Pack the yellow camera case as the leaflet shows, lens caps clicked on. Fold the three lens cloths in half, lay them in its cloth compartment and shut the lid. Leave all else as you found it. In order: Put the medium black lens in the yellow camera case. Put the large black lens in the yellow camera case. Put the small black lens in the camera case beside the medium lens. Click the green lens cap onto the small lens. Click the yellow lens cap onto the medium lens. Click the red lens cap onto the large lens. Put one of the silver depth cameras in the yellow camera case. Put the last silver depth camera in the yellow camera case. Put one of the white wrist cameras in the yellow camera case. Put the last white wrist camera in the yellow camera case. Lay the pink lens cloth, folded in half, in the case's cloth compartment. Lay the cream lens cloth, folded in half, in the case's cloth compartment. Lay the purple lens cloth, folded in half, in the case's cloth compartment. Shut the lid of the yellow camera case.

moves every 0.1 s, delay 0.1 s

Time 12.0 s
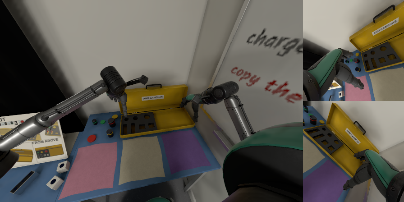C539 R550594345500600499460501592096t515488623i521606624m504606625r487607622l472604602e590596263 L465583343500600501539500408096t515512623i521394624m504394625r487393622l472396602e412556266 E477537

hold
E509501
E532503
E565506
E600509
E626511
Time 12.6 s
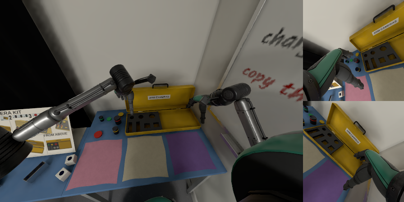C539 R562594339500600499470501595096t515488623i521606624m504606625r487607622l472604602e594595254 L477583346500600500529500404096t515512623i521394624m504394625r487393622l472396602e416555275 E483538

E641512
E640512
E626511
E598508
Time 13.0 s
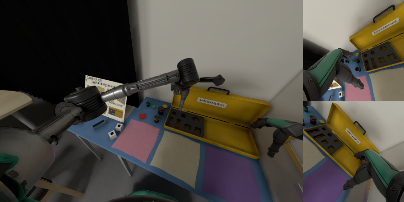C542 R612593291500600499525501597096t515488623i521606624m504606625r487607622l472604602e594594201 L543582341500600500474500403096t515512623i521394624m504394625r487393622l472396602e454554313 E515540

E562505
hold
hold
hold
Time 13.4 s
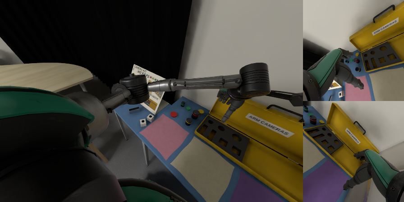C543 R627593250499600499556501583096t515488623i521606624m504606625r487607622l472604602e580594172 L578581321500600500444500417096t515512623i521394624m504394625r487393622l472396602e485554324 E534542

hold
hold
hold
L482503510502497499500
L465506520505493499500
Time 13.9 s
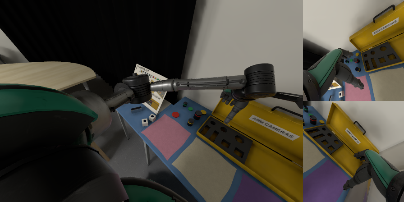C543 R627593249499600500557501582096t515488623i521606624m504606625r487607622l472604602e579594171 L579581320501600500443501418096t515512623i521394624m504394625r487393622l472396602e487554324 E535542

L456508525506492498500
L456508525506492499500
L456508525505492499500e457502509
L457508524505492499500e459500506
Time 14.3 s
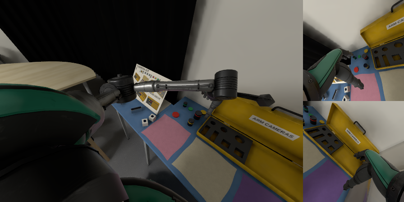C543 R627593248499600500557501582096t515488623i521606624m504606625r487607622l472604602e580594171 L561584330502600509453509412096t515512623i521394624m504394625r487393622l472396602e472557328 E535542

L457508524506492499500e459500503
L457508524506492499500e458499501
L457508524506492499500e458498499
L457508524506491499500e458496497
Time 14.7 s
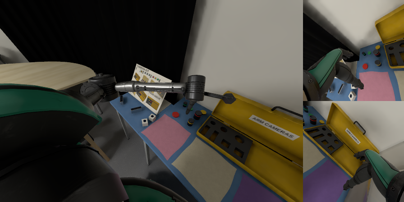C543 R627593249499600500557501582096t515488623i521606624m504606625r487607622l472604602e579594171 L543587341503598518463518409096t515512623i521394624m504394625r487393622l472396602e453557330 E535542

L457508524506491499500
L457508524505492499500
L457508524505492499500
L457508525506492499500
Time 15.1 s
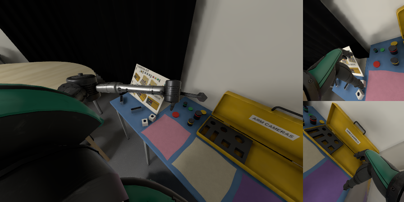C543 R627593249499600500557501582096t515488623i521606624m504606625r487607622l472604602e579594171 L525591351502596526475526407096t515512623i521394624m504394625r487393622l472396602e435555328 E535542

L457508525506492499500
L457508524506492498500
L458508524506492498500
L457509524506491499500
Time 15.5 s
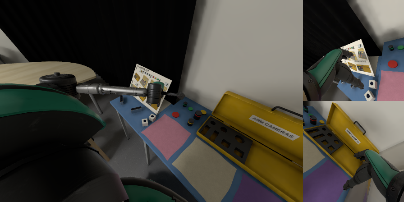C543 R627593249499600500557501582096t515488623i521606624m504606625r487607622l472604602e579594171 L507594361501594535486535407096t515512623i521394624m504394625r487393622l472396602e419551322 E535542

L457508524506491499500
L457508524506492499500
L457508524506492499500
L457508524506492498500
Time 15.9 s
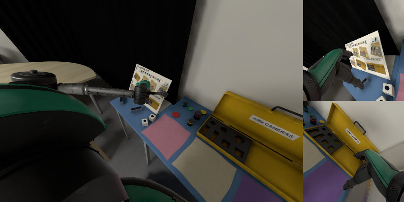C543 R627593249499600500557501582096t515488623i521606624m504606625r487607622l472604602e579594171 L488597371498590543498543410096t515512623i521394624m504394625r487393622l472396602e408545315 E535542

L457508524506492498500
L460508523506492499500
L475505514
L491501505501498500500
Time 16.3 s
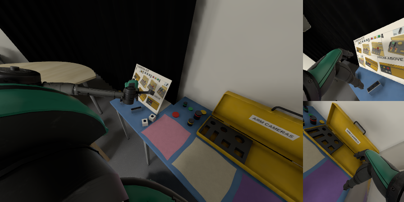C543 R627593249499600500557501582096t515488623i521606624m504606625r487607622l472604602e579594171 L471601381495587549509550414096t515512623i521394624m504394625r487393622l472396602e402540310 E535542

hold
hold
hold
hold
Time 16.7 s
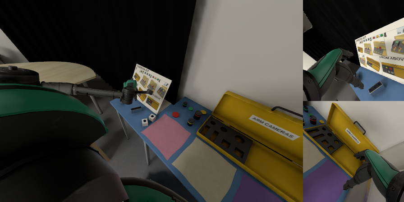C543 R627593249499600499557501582096t515488623i521606624m504606625r487607622l472604602e579594171 L471601382494587549509550414096t515512623i521394624m504394625r487393622l472396602e401539309 E535542

L500500500
Li501500500r500508501l500501501
Li502500500m501500500r500538496l502520507
Lm502500500r502563471l505552499
Li502500500r502555450l507563472
Lr502528451l505543452
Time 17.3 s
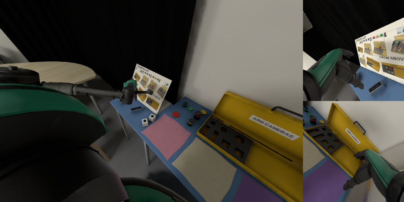C543 R627593249499600499557501582096t515488623i521606624m504606625r487607622l472604602e579594171 L471601382494587549509550414096t515512623i523395624m506394625r489455596l476446601e401539309 E535542

Lr501505472
Ll500500481
Lr500500497
L509499497498503500500t500498501i500503501m500501500r500500498l501500498
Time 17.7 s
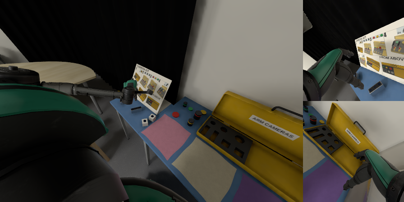C543 R627593249499600499557501582096t515488623i521606624m504606625r487607622l472604602e579594171 L471601382494587549509550414096t515512623i524395624m506394625r490460568l478461561e401539309 E535542

L524498491494508501500t500493502i500505502m500504501r500500497l501500498
L536497486491512502500t500496501i500503501m500504500r500500499
L541497484490514503500t500490502i500506501m500506500r500500499l500499499
L540497484490514503500t500498500i500499500m500500499r500500501
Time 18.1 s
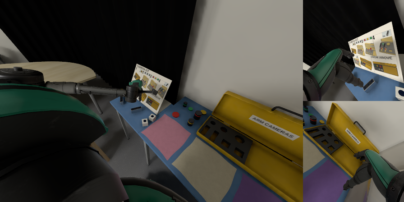C543 R627593249499600499557501582096t515488623i521606624m504606625r487607622l472604602e579594171 L481600377498591542497542409094t515507624i524399626m506398626r490460565l479461559e403541311 E535542

L540497484490514502500t500498500i500498499m500501500e514505512
L540497484489514502500t500489501i499500500m500506500r500500499l500500499
L540497485489514503500t500500499i500496499m500503500r501500500l500500501
L540498485490514503500t500499500i500498499m500505500r500500501
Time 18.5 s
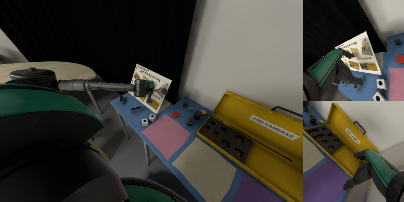C543 R627593249499600499557501582096t515488623i521606624m504606625r487607622l472604602e579594171 L498599370501596528477527406081t515499625i523404627m506402625r490460565l478461559e409544316 E535542

L540497485490514502500t500504499r500500501
L540497484490514502500t500499500i500506499m500504500
L540497484490514502500t500493500i500501500m500503500r500500499l501500499
L540498484490514502500t500480501i500506502m500509500r500500497l501500497
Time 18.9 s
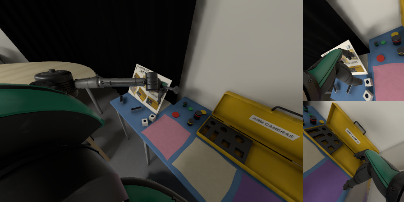C543 R627593249499600499557501582096t515488623i521606624m504606625r487607622l472604602e579594171 L515599363502599513458513410081t515501625i523404626m506406625r490460566l478461560e418548322 E535542

L541497485490514502500t500498500i501501500m501503500r500499500l501500500
L532497488492511502500i500501499r500500501l500500501
L516498494i500503498
L503500498499501500500t500489499i500499500m500506499r500500499l500500499
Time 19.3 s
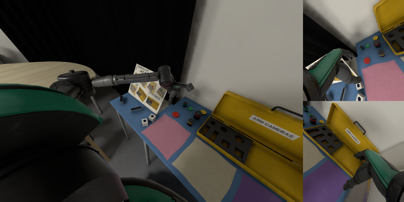C543 R627593248499600499557501582096t515488623i521606624m504606625r487607622l472604602e579594171 L530598357499600500443500418073t515496625i523406626m507409625r490460566l479461560e431552327 E535542

Lt500501500i500498500m499500500r499500500l500501500
Lt500499500i500502500m500501500r499500500
Lt500508499m500496500r500500501
Lt500504499m500498500 B501500499
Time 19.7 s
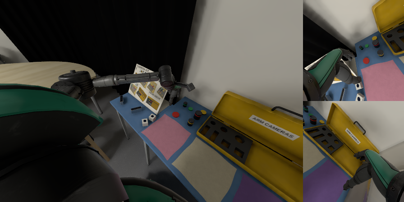C543 R627593249499600499557501582096t515488623i521606624m504606625r487607622l472604602e580594171 L530598357500600500443500418069t515494625i523407626m506411625r489460566l479461560e432552327 E535542

B504499489
Lt500501500 B511498472
B518498455
Ll500499500 B523497445
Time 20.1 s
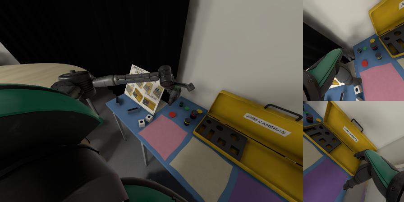C543 R627592249500600500557500582096t515488623i521606624m504606625r487607622l472604602e581594173 L530598358500600500443501418073t515497624i523409626m506409625r490460566l479462560e430552326 E535542

B523497444
L501500501 B519497453
R499499498 B512498469
hold
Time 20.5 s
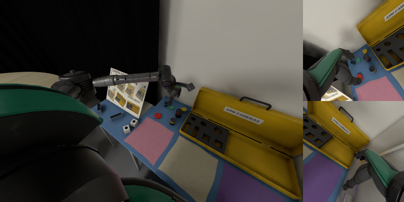C544 R627593248499600499557501582096t515488623i521606624m504606625r487607622l472604602e578594170 L529599357499600500443499418073t515497624i523409626m506409625r490460566l478461560e429552325 E535542

hold
hold
hold
hold
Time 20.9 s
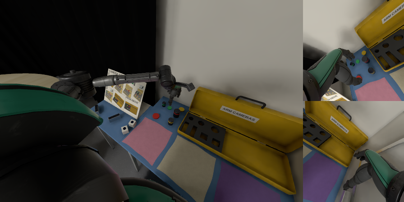C543 R627592249499600500557501582096t515488623i521606624m504606625r487607622l472604602e580594172 L530598358500600500443500418073t515497624i523409626m506409625r490460566l478461560e432552328 E535542

hold
hold
hold
hold
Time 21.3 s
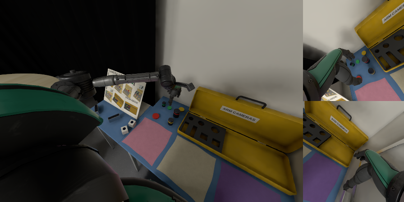C543 R627593248499600499557501582096t515488623i521606624m504606625r487607622l472604602e579594171 L530598357500600500443500418073t515497624i523409626m506409625r490460566l478461560e431552327 E535542

hold
hold
R500503500 L500503500e500508499
R500510500e501508498 L500510500e501520498
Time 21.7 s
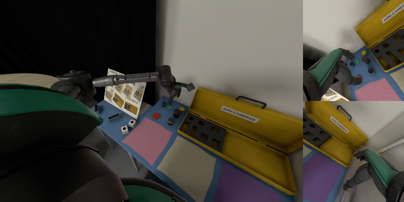C543 R627593248499600499557501582096t515488623i521606624m504606625r487607622l472604602e579594171 L530598358500600500443500418073t515497624i523409626m506409625r490460566l478461560e431552327 E535542

R500518500e502515497 L500519499e502532498
R500523500e502520497 L500524500499500500500e502538498
R500528501e500523497 L500529500e502540498
R500528501e499523497 L500529500e502538498
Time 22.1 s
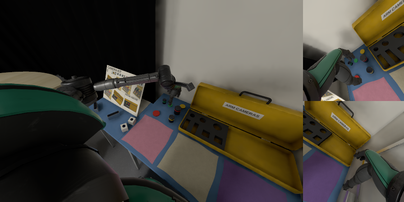C544 R626593247499600499557501582096t515488623i521606624m504606625r487607622l472604602e578591168 L529599356500600499443499418073t515497624i523409626m506409625r490460566l478461560e431555325 E535542

R503500497 L504497498e500496501
L505501495e501494502
R501502498500500500500
hold
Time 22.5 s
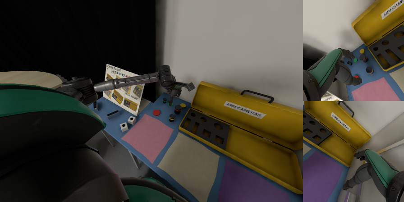C544 R626593247500600499557501582096t515488623i521606624m504606625r487607622l472604602e579592167 L529599355500600499443499418073t515497624i523409626m506409625r490460566l478461560e431558324 E535542

hold
R501501498 E498501
E486505
E461513
E428525
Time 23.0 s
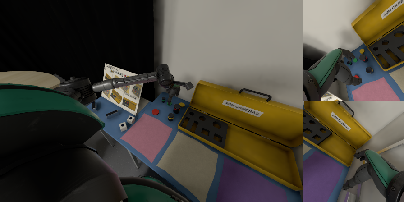C545 R626593250500600499554501584096t515488623i521606624m504606625r487607622l472604602e580592170 L525599356500600499445499416073t515497624i523409626m506409625r490460566l478461560e429558322 E534543

E395536
E369545
E352551
E347552
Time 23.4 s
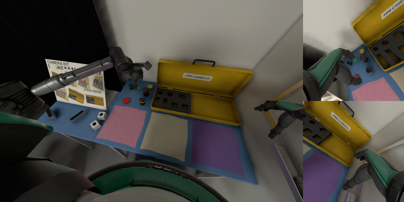C554 R605590303500600499514501599096t515488623i521606624m504606625r487607622l472604602e597589211 L469596357500600499485499401073t515497624i523409626m506409625r490460566l478461560e396554285 E509551

E354550
E373544
E402534
E438521
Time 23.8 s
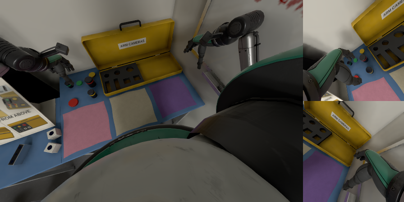C565 R545586353501600499456501590096t515488623i521606624m504606625r487607622l472604602e591585273 L402592321501600499544499410073t515497624i523409626m506409625r490460566l478461560e383551220 E474563

hold
hold
hold
hold
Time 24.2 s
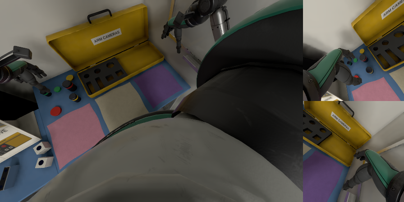C568 R526585359501600500442501582096t515488623i521606624m504606625r487607622l472604602e584585287 L390592305501600500557499418073t515497624i523409626m506409625r490460566l478461560e386550203 E465566

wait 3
R502498500e502496500 L502500500
R502493500e505490501 Le502495499
R502488500e506484500 Le502491498
R501500500500500500500 L501499500
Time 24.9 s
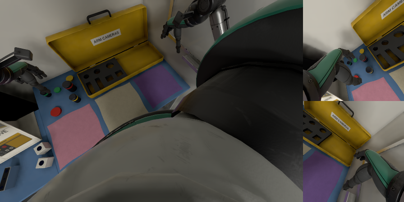C568 R525585359500600499442501582096t515488623i521606624m504606625r487607622l472604602e584584288 L390593305500600500558499418073t515497624i523409626m506409625r490460566l478461560e386550202 E465566

hold
hold
hold
hold
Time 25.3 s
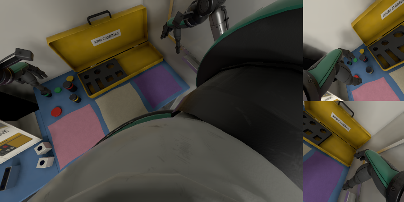C568 R525586359500600499442501582096t515488623i521606624m504606625r487607622l472604602e584584288 L390593305500600500558499418073t515497624i523409626m506409625r490460566l478461560e386550203 E465566

hold
L502500501 B500501500
L504500503 B500503500
L506500505 B500507500
L507500505 B500510500
L508500505 B500512500
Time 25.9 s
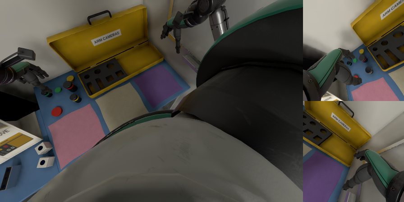C568 R525586359500600499442501582096t515488623i521606624m504606625r487607622l472604602e583584287 L391592306500600499558499418073t515497624i523409626m506409625r490460566l478461560e385551203 E465566

L510500506 B500513500
L512499508 B500515500
L512499508 B500515500
L511500508 B500513500
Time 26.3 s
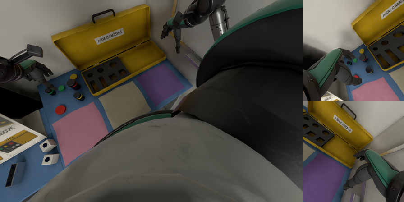C568 R525586359500600499442501582096t515488623i521606624m504606625r487607622l472604602e584584288 L395593309500600500558499418073t515497624i523409626m506409625r490460566l478461560e387553208 E465566

L509500506 B500511500
L508500505 B500510500
L506500504 B500507500
L503500502
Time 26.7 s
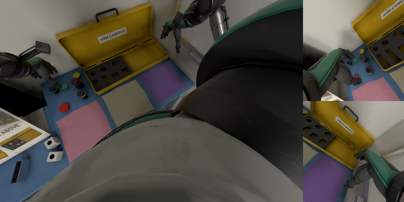C568 R525586359500600499442501582096t515488623i521606624m504606625r487607622l472604602e584584288 L399593312501600500558499418073t515497624i523409626m506409625r490460566l478461560e388554212 E465566

hold
hold
R499499501
R489493503504498502500e504496505
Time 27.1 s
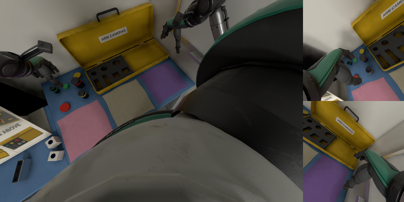C568 R525586359500600499442501582096t515488623i521606624m504606625r487607622l472604602e583584288 L400593312500600500558499418073t515497624i523409626m506409625r490460566l478461560e388554212 E465566

R471483506509495505500e510488513
R454475505513492509500e515480521
R447473500513490511500e516476524
R452478494510490511500e514478520
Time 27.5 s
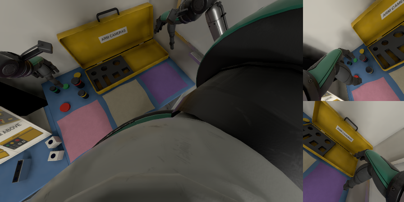C568 R514580362493599510437488577096t515488623i521606624m504606625r487607622l472604602e587580293 L400593313500600500558499418073t515497624i523409626m506409625r490460566l478461560e388554212 E465566

R468486493506493508500e509485512
R486494495503497505500e504494503
hold
hold
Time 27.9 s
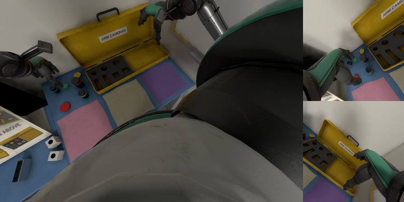C568 R500573360481597518432474569096t515488623i521606624m504606625r487607622l472604602e592573300 L400593313501600500558499418073t515497624i523409626m506409625r490460566l478461560e388554213 E465566

hold
hold
Re488513496
Re476525492
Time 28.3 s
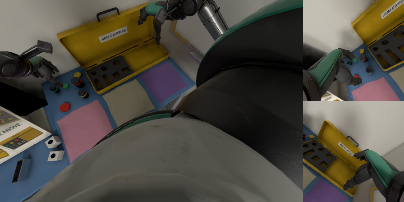C568 R500573360481596518432474569096t515488623i521606624m504606625r487607622l472604602e592573299 L400593313501600500558499418073t515497624i523409626m506409625r490460566l478461560e388554212 E465566

Re468529490
Re467526490
R499499500e465524491
Re464522491
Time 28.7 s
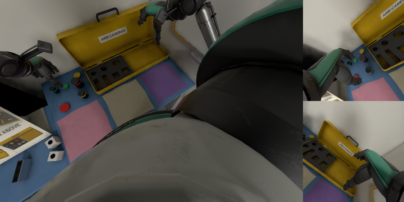C568 R499573360480596518432473569096t515488623i521606624m504606625r487607622l472604602e580584295 L400593312500600500558499418073t515497624i523409626m506409625r490460566l478461560e388554212 E465566

Re462520490
Re466515491
hold
hold
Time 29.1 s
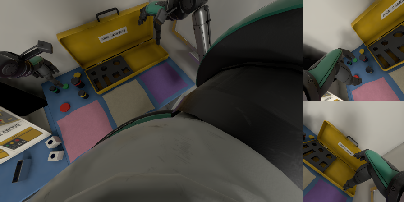C568 R499573360480596518432473569096t515488623i521606624m504606625r487607622l472604602e565592291 L400593312500600500558499418073t515497624i523409626m506409625r490460566l478461560e388554212 E465566

hold
hold
R500504500e503502501 L500504500e503510500
R500512500e509507503 L500512500e506526501
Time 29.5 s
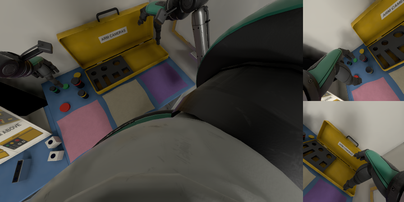C568 R499573360481596518432473569096t515488623i521606624m504606625r487607622l472604602e563592291 L400593312500600500558499418073t515497624i523409626m506409625r490460566l478461560e388554212 E465566

R500521500499500499500e514513505 L500521500e508540502
R500526500e516516504 L501526500e509545502
R499526500e515517502 L500527501500500500500e509543502
R500524500e513517502 L500524500e508540503
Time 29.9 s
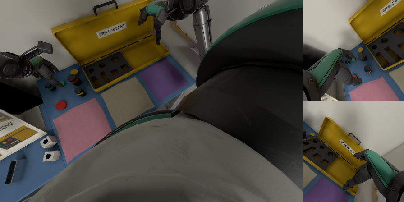C569 R500575359482597518432475569096t515488623i521606624m504606625r487607622l472604602e570590290 L401594311501600499558499418073t515497624i523409626m506409625r490460566l478461560e392562211 E465566

R500520500e511516504 L500520499e507538503
R500516499e511515507 L500515499e507536504
R500508500501500501500e510511510 L500508500e507532506
R500501500e508504507 Le506519505
